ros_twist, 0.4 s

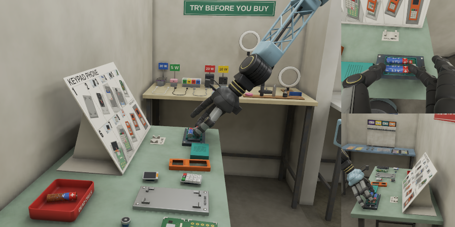R 498 -399 53, 61 -22 -76, -33 -94 0, 59, tips 0 -45 176, 30 95 176, 0 37 178, -30 99 175. Camera 834 568 387, -22 -94 -27, -97 22 2

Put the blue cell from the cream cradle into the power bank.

twist: {linear: {x: 0.000, y: 0.000, z: -0.006}, angular: {x: 0.00, y: 0.00, z: 0.00}}
gripper: {position: 0.043}
thumb: {thumb_x: 0.000, thumb_y: -0.003, thumb_z: 0.002}
index: {index_x: 0.000, index_y: 0.000, index_z: 0.000}
middle: {middle_x: 0.000, middle_y: 0.003, middle_z: -0.001}
ring: {ring_x: 0.000, ring_y: 0.000, ring_z: 0.000}
